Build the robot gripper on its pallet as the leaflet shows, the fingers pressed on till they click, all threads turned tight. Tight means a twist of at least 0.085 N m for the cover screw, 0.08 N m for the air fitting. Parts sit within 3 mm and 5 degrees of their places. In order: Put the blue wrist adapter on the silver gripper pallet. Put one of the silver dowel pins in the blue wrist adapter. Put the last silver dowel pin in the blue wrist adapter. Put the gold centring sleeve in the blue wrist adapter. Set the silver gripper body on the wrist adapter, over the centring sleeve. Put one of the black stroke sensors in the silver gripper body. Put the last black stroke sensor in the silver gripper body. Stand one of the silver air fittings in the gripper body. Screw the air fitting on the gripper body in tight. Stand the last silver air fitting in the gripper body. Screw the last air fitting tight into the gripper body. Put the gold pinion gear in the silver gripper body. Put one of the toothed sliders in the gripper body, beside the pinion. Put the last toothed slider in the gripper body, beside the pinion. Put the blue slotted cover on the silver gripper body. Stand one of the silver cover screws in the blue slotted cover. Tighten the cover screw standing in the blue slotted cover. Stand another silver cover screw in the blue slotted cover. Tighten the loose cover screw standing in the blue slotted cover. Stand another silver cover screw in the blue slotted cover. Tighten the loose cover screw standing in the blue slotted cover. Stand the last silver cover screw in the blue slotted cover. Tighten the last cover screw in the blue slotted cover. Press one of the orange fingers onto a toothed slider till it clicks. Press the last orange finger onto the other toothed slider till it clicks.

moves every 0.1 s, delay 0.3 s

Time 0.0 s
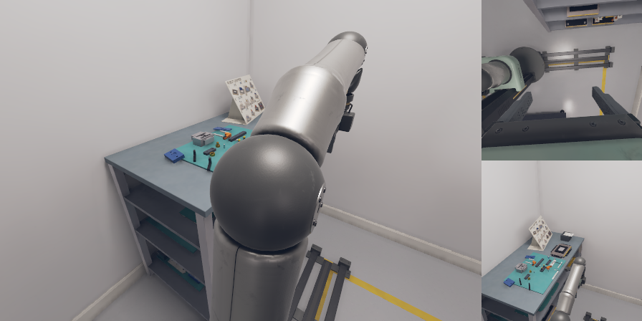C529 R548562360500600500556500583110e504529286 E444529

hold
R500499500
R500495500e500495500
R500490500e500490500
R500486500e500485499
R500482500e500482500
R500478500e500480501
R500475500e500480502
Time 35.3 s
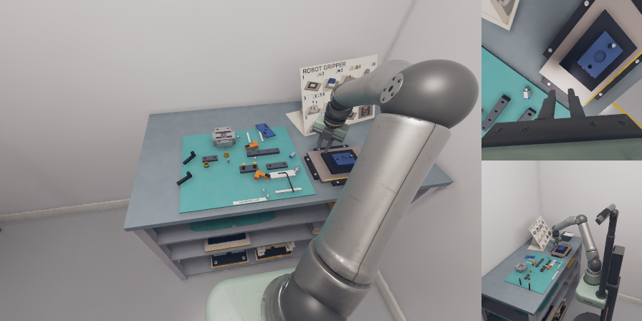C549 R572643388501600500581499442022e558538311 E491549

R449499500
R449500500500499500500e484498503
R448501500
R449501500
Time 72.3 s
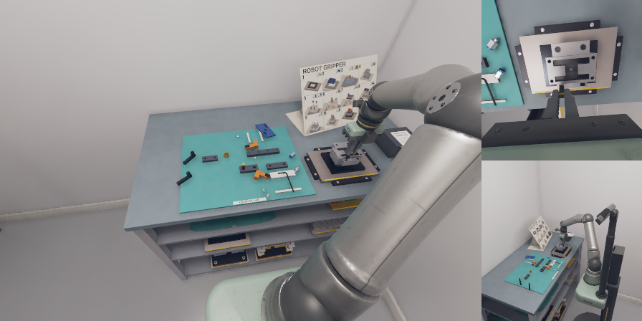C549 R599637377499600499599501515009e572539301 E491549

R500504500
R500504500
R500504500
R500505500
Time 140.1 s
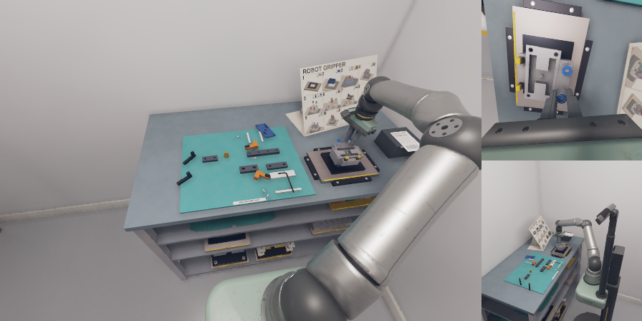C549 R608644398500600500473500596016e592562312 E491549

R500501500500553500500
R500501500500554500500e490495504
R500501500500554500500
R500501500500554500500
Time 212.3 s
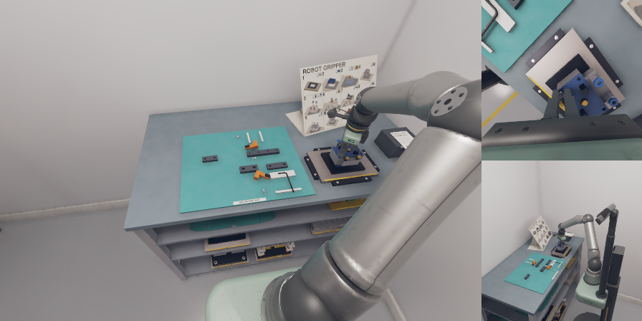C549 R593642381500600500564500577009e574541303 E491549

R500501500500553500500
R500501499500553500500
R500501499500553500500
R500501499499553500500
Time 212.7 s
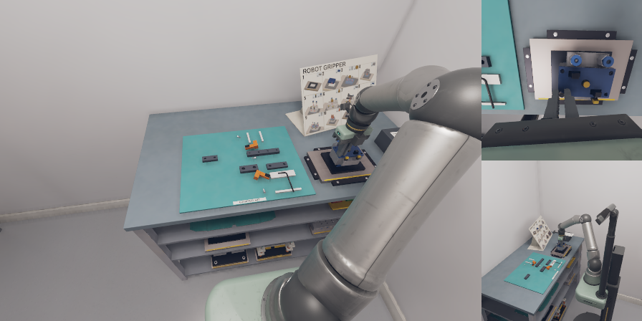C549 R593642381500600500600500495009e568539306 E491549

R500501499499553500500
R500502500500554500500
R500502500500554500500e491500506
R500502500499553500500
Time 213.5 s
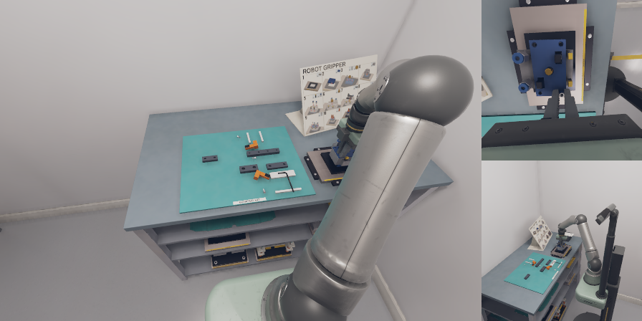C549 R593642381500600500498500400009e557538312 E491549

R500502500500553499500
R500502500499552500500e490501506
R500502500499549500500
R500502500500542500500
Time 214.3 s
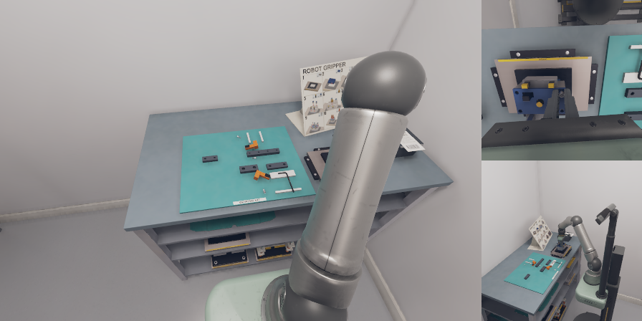C549 R593643381500600500401500486009e548539317 E491549

R500502500500499500510
R500502500500499500506
hold
R500500500
R500499500500496500500
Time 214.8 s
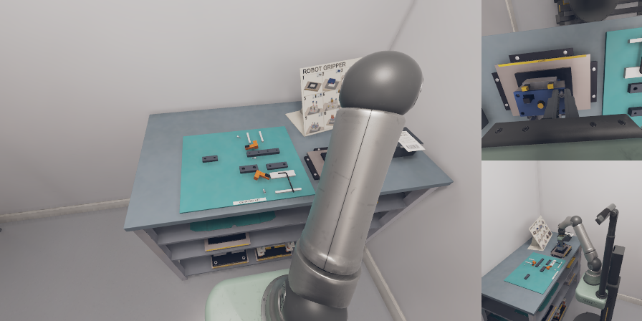C549 R593643380500600500401500487015e547539317 E491549

R500498500500490500500
R500497500500479500500
R500496500500466500500
R500497500500456500500
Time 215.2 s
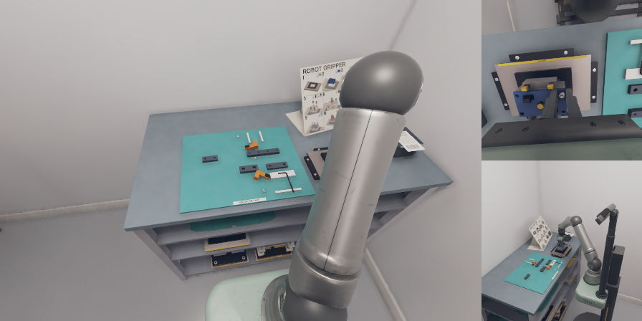C549 R593643380500600500402500482015e548539316 E491549

R500499500500450500500
R500500500500447500500
R500500500500447500500e515500492
R500499500500447501500
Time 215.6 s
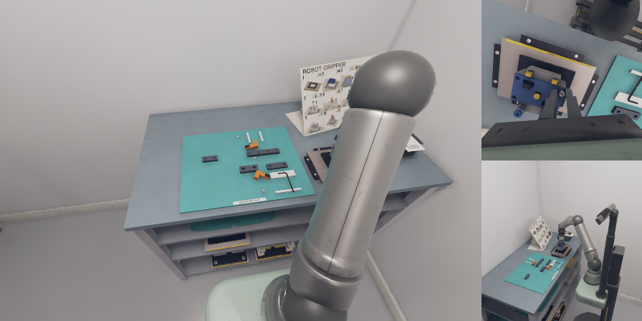C549 R593641380500600500426500433015e552538314 E491549

R501499500500446501500
R500500500500446500500
R499500500500447500500
R500500500500447500500
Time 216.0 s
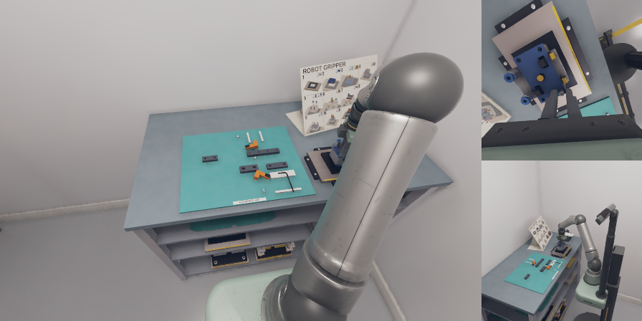C549 R593641380499600500509500400015e558538310 E491549

R500500500500446500500
R500500500500446500500
R500500500500446500500e515502493
R500500500500447500500
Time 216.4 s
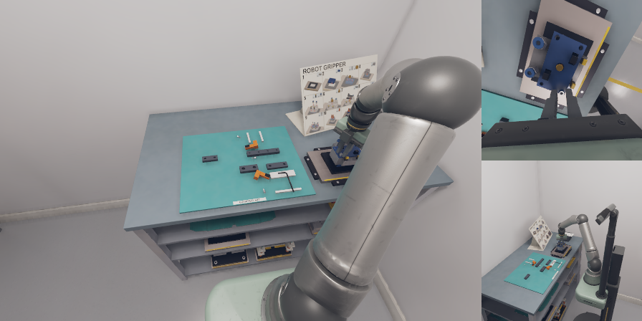C549 R593641380500600500579500438015e562538308 E491549

R500500500500447500500
R499501500500446500500
R500500500500446500500
R501500500500447500500
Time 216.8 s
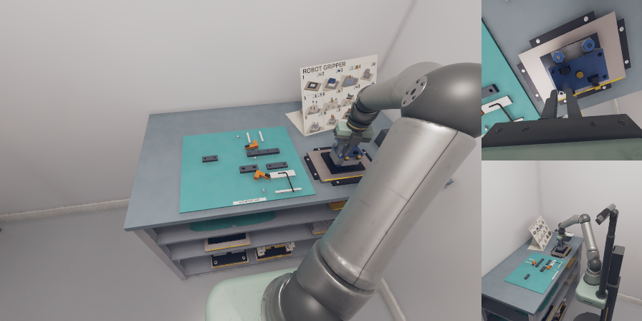C549 R593641380500600500600500506015e568539305 E491549

R500500500500447500500e517505493
R500500500500446500500
R501500500500446500500
R500500500500447500500
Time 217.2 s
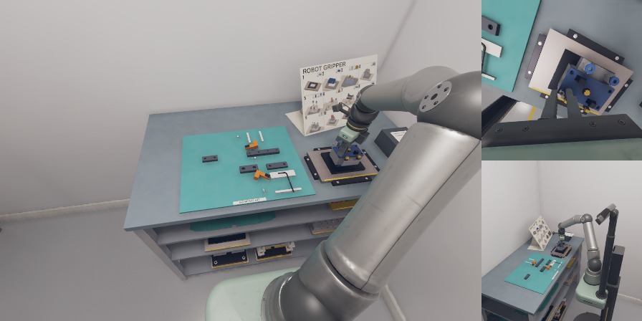C549 R593641380500600500555500583015e574541302 E491549

R500500500500447500500
R500500500500448500500
R500502500500451501500
R500503500500458501500
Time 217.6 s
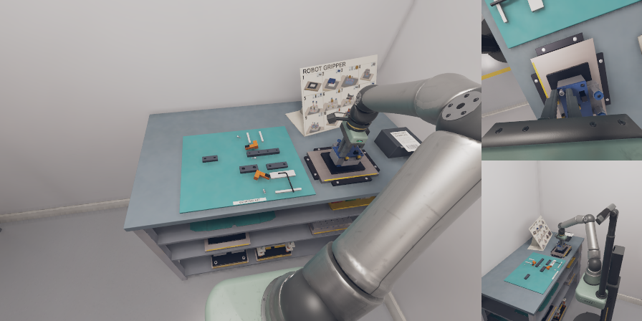C549 R593641380500600500477500597015e581543300 E491549

R500504500500469500500e513509497
R499503500500479500500
R500502500500487500500
R500500500500493500485
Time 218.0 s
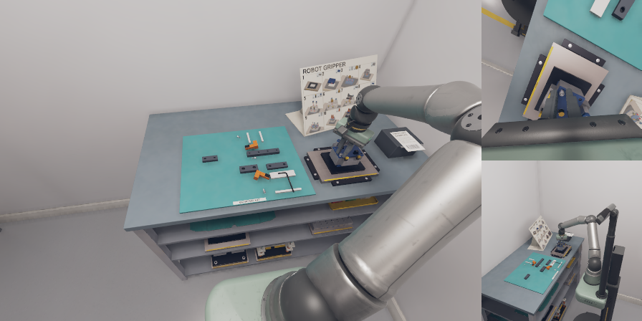C549 R593642380500600500424500565015e587547298 E491549

hold
hold
hold
R500500500500510500500
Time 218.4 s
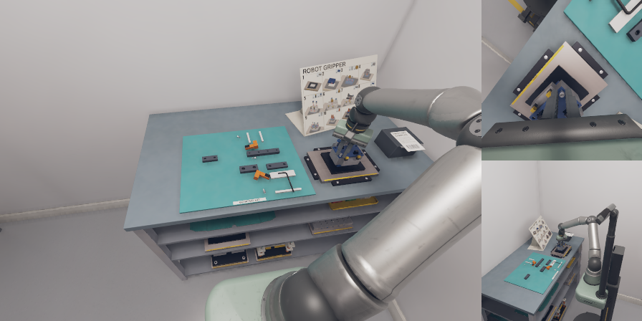C549 R593642380500600499416500554008e588548298 E491549

R500500500500527500500
R500500500500542500500
R500501500500549500500
R500501500500552499500
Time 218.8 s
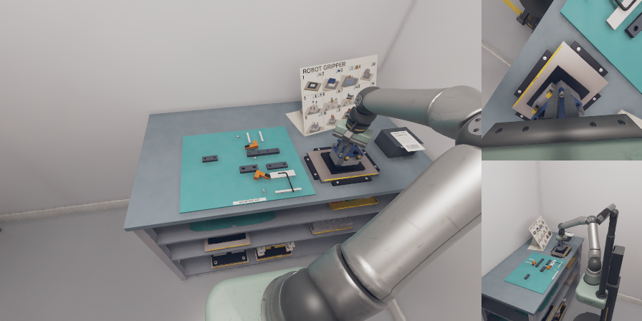C549 R593643380500600500434500575008e587547298 E491549

R500501500500553499500
R500501500500553500500
R500501500500554500500e488496506
R500501500499554500500
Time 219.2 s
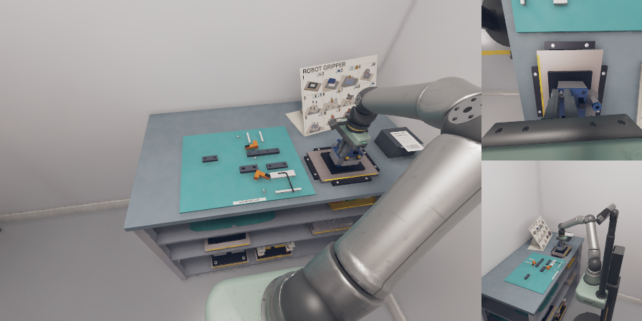C549 R593643380500600500498500600008e579543301 E491549

R500501500500553500500
R500501500500553500500
R500501500500554500500
R500501500499554500500
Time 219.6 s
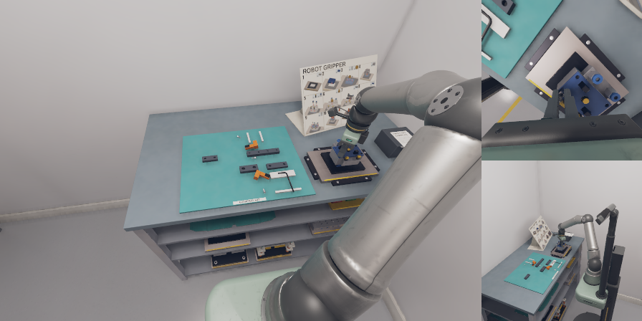C549 R593642380500600500572500570008e573540303 E491549

R500501500499553500500
R500501500500553500500
R500501500500553500500
R500501500500553500500e490499505
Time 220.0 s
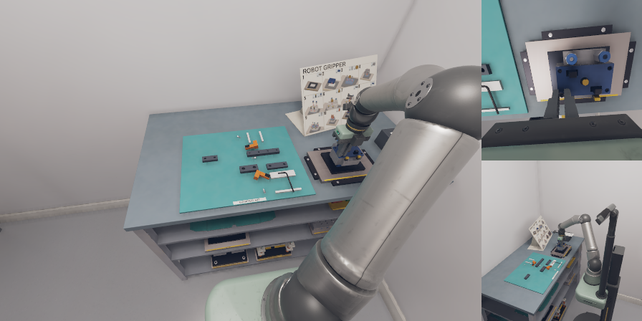C549 R593642380500600500599500485008e567539307 E491549

R500501500500553500500
R500501500500554500500
R500501500500553500500
R500501500500553500500
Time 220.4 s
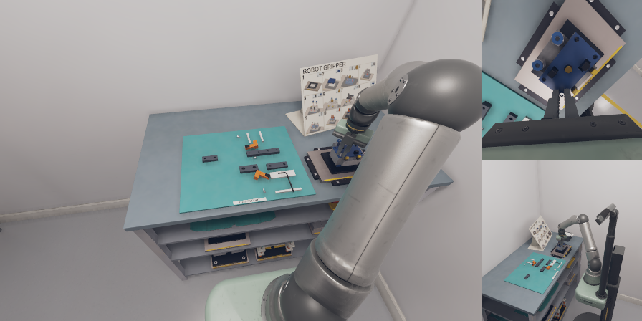C549 R593642381500600500565500424008e561538309 E491549

R500501500499554500500
R500501500499553500500
R500501500500553500500e490500505
R500501500500554499500
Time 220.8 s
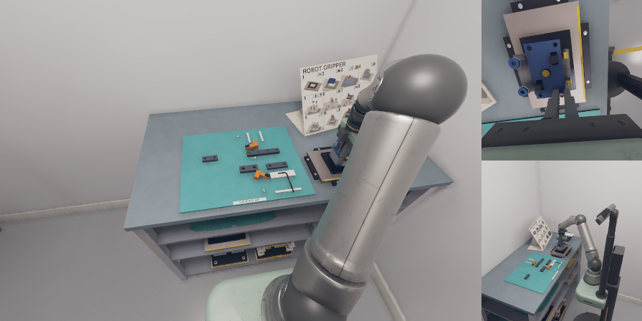C549 R593642380499600500478499402008e556538312 E491549

R500502500500553499500
R500502500500550500500
R500502500500547500500
R500501500500534500500
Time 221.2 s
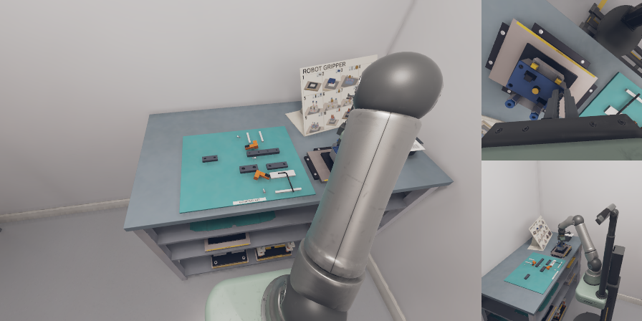C549 R593643380500600500419500441008e550538315 E491549

R500501500500515500500
hold
hold
R500501500500500500510
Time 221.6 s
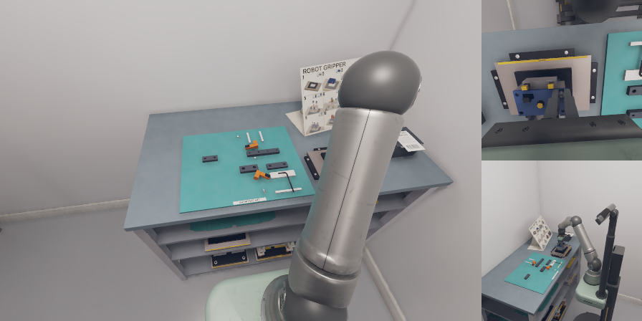C549 R593643380500600500401500487008e547539317 E491549

R500501500500500500506
R500501500500499500500
R500499500500493500500
R500497500500485500500
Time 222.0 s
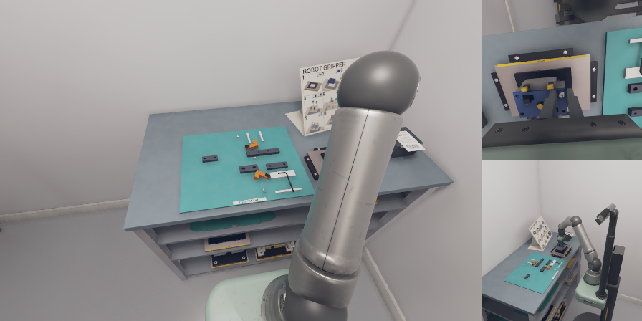C549 R593643380500600500401500487014e547539317 E491549

R500496500500472500500
R500497500500460500500e511497493
R501498500500453500500
R501499500500449500500
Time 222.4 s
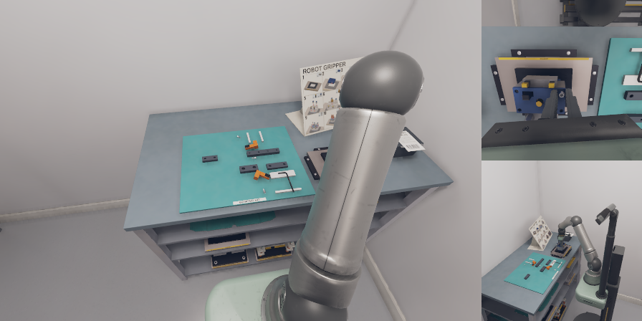C549 R593642380500600500410500456014e548539316 E491549

R500500500500447500500
R500500500500446500500
R500500500500446500500
R500500500500446500500
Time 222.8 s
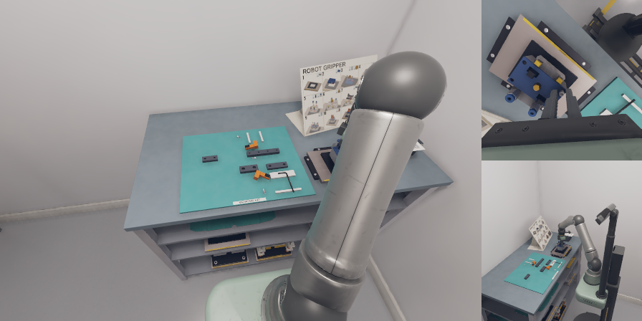C549 R593642380500600500458500409014e553538313 E491549

R500499500500447500500e515500492
R500499500500447500500
R500500500500446501500
R499501500500446501500
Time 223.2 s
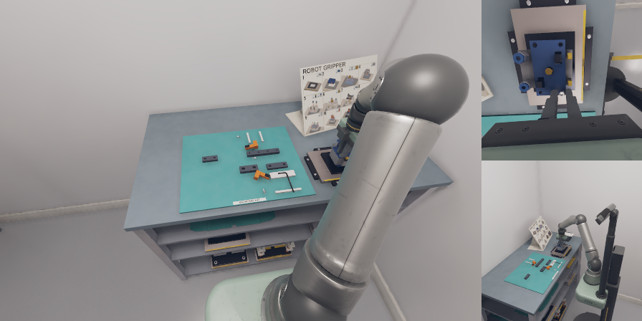C549 R593641380500600500547500412014e559538310 E491549

R500500500500447500500
R500500500500447500500
R500500500500447500500
R501500500500447500500
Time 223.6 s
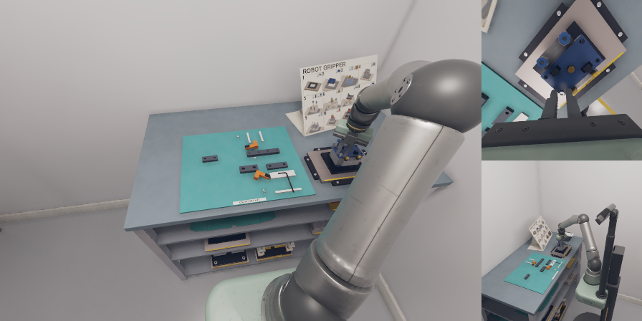C549 R593641380500600500594500465014e564538307 E491549

R500500500500446500500e515504493
R500500500500446500500
R500500500500446500500
R500500500500446500500
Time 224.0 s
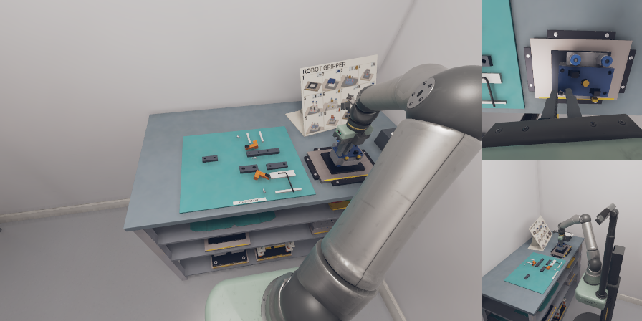C549 R593641380500600500589500545014e570539305 E491549

R500500500500447500500
R500500500500447500500
R500500500500446500500e518507493
R500500500500447500500
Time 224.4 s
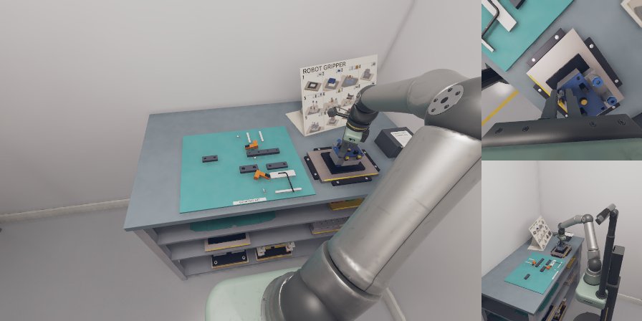C549 R593641380500600499528501596014e576541302 E491549

R500501500500450501500
R499503500500453501500
R501504500501463500500
R500503500501474500500
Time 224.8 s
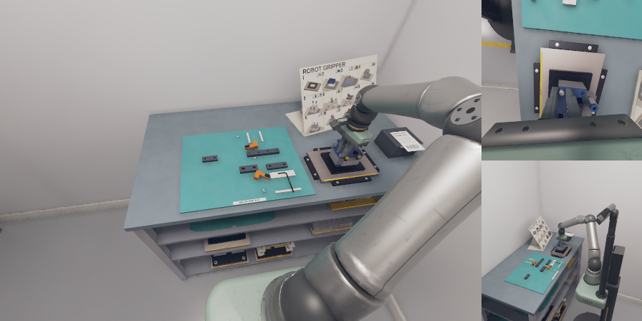C549 R593641380500600499450501587014e583545299 E491549

R499502500500484500500
R500501500500491500486
R500500500500496500500
hold
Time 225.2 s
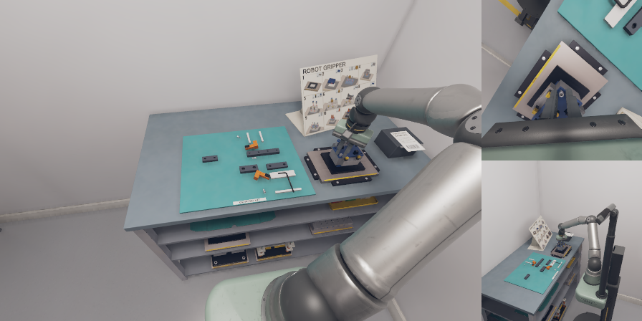C549 R593643380500600500417500556014e587547298 E491549

hold
R500500500500503500500
R500500500500518500500
R500500500500535500500
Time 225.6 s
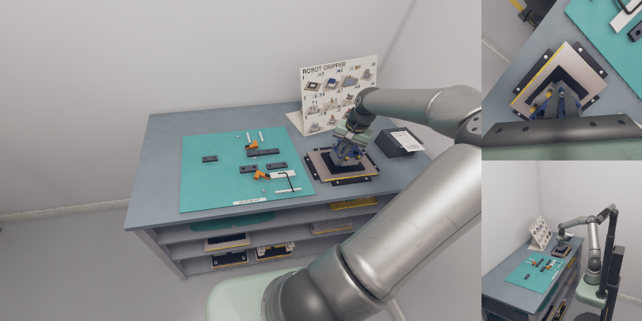C549 R593643380500600500416500555009e587547298 E491549

R500501500500546500500
R500501500500551500500e487494506
R500501500499553500500
R500501500499553500500
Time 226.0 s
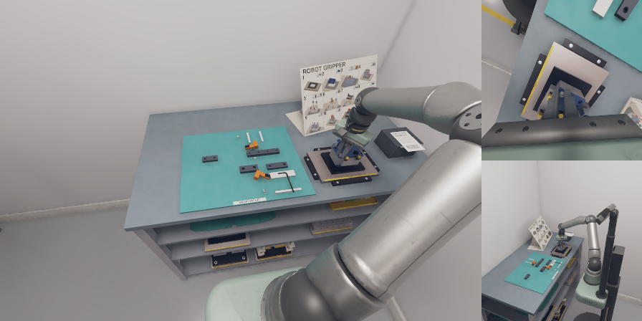C549 R593643381500600500450500586009e583545300 E491549

R500501500500553500500
R500501500500553500500
R500501500500554500500
R500501500499554500500
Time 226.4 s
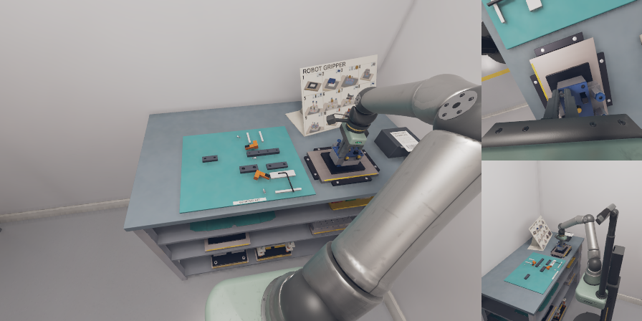C549 R593643380499600500538500593009e576542302 E491549

R500501500499553500500
R500501500500553500500e489497505
R500501500500553499500
R500501500499553500500
